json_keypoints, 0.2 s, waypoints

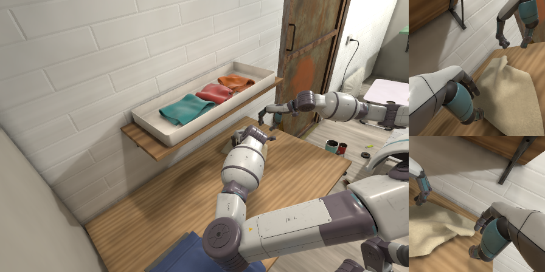R 797 -35 68, 22 23 -95, 91 30 28, 43, tips 21 26 154, 30 89 155, 6 90 154. L 740 203 53, 20 2 -98, -95 26 -19, 35, tips 21 -30 153, 30 -86 155, 6 -86 155. Base. Camera 48 755 844, 70 -36 -61, -53 -84 -11
{"right": {"points": [770.4, -62.3, 181.5, 767.9, -44.5, 58.7, 825.4, -25.7, 76.5], "thumb": [21.4, 26.1, 153.7], "index": [30.0, 89.4, 154.5], "middle": [5.6, 89.7, 154.3]}, "left": {"points": [716.4, 200.0, 170.2, 714.3, 209.7, 47.5, 766.5, 195.4, 57.8], "thumb": [20.8, -30.4, 153.4], "index": [29.9, -85.8, 154.6], "middle": [5.6, -86.0, 154.6]}, "base": [0.0, 0.0, 0.000]}

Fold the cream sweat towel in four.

{"right": {"points": [789.8, -54.1, 174.7, 787.6, -34.6, 52.8, 840.9, -17.4, 68.4], "thumb": [21.4, 27.1, 152.7], "index": [30.0, 88.4, 154.5], "middle": [5.6, 88.2, 154.4]}, "left": {"points": [728.4, 205.8, 169.5, 723.6, 211.3, 46.7, 777.2, 203.3, 56.5], "thumb": [20.9, -30.1, 153.4], "index": [29.9, -85.9, 154.6], "middle": [5.6, -86.1, 154.6]}, "base": [-0.1, 0.0, 0.000]}
